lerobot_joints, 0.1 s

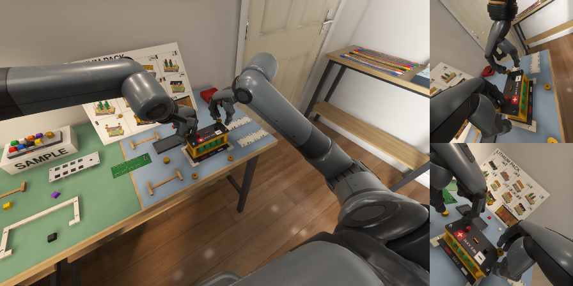R joints 22 49 -8 124 52 -88 18, 557 -243 122, 0 0 -100, 93 37 0, 33, tips 17 22 124, 26 71 124, 6 72 125, -13 41 66. L joints 102 42 -89 94 -96 48 -141, 521 -109 122, 0 0 -100, -76 65 0, 34, tips 16 -21 124, 26 -72 125, 6 -72 125, -13 -40 67. Torso joints 552. Base. Camera 124 -31 505, 63 -27 -73, -39 -92 0
{"right_j1.pos": 22.1, "right_j2.pos": 49.1, "right_j3.pos": -7.7, "right_j4.pos": 123.6, "right_j5.pos": 52.4, "right_j6.pos": -88.0, "right_j7.pos": 18.0, "right_grip.pos": 34, "right_thumb_x.pos": 16.6, "right_thumb_y.pos": 22.2, "right_thumb_z.pos": 123.7, "right_index_x.pos": 25.7, "right_index_y.pos": 71.3, "right_index_z.pos": 124.4, "right_middle_x.pos": 5.6, "right_middle_y.pos": 71.7, "right_middle_z.pos": 124.5, "right_ring_x.pos": -13.1, "right_ring_y.pos": 40.6, "right_ring_z.pos": 66.4, "left_j1.pos": 101.5, "left_j2.pos": 42.3, "left_j3.pos": -89.2, "left_j4.pos": 94.0, "left_j5.pos": -96.2, "left_j6.pos": 47.7, "left_j7.pos": -140.7, "left_grip.pos": 35, "left_thumb_x.pos": 16.2, "left_thumb_y.pos": -21.5, "left_thumb_z.pos": 124.0, "left_index_x.pos": 25.8, "left_index_y.pos": -71.8, "left_index_z.pos": 124.9, "left_middle_x.pos": 5.6, "left_middle_y.pos": -71.5, "left_middle_z.pos": 125.1, "left_ring_x.pos": -13.1, "left_ring_y.pos": -40.1, "left_ring_z.pos": 66.7, "t1.pos": 551.6, "forward.pos": 0.0, "left.pos": 0.0, "turn_left.pos": 0.0}

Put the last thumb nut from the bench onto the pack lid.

{"right_j1.pos": 17.4, "right_j2.pos": 50.3, "right_j3.pos": -2.7, "right_j4.pos": 127.2, "right_j5.pos": 60.0, "right_j6.pos": -87.8, "right_j7.pos": 9.5, "right_grip.pos": 35, "right_thumb_x.pos": 16.7, "right_thumb_y.pos": 21.4, "right_thumb_z.pos": 123.6, "right_index_x.pos": 26.0, "right_index_y.pos": 71.3, "right_index_z.pos": 124.4, "right_middle_x.pos": 5.6, "right_middle_y.pos": 72.2, "right_middle_z.pos": 124.5, "right_ring_x.pos": -13.4, "right_ring_y.pos": 40.7, "right_ring_z.pos": 65.9, "left_j1.pos": 103.1, "left_j2.pos": 46.1, "left_j3.pos": -89.8, "left_j4.pos": 105.5, "left_j5.pos": -101.5, "left_j6.pos": 48.6, "left_j7.pos": -130.8, "left_grip.pos": 35, "left_thumb_x.pos": 16.3, "left_thumb_y.pos": -21.4, "left_thumb_z.pos": 124.0, "left_index_x.pos": 25.9, "left_index_y.pos": -71.8, "left_index_z.pos": 124.8, "left_middle_x.pos": 5.6, "left_middle_y.pos": -71.4, "left_middle_z.pos": 125.0, "left_ring_x.pos": -13.1, "left_ring_y.pos": -40.0, "left_ring_z.pos": 66.7, "t1.pos": 551.5, "forward.pos": 0.0, "left.pos": 0.0, "turn_left.pos": 0.0}
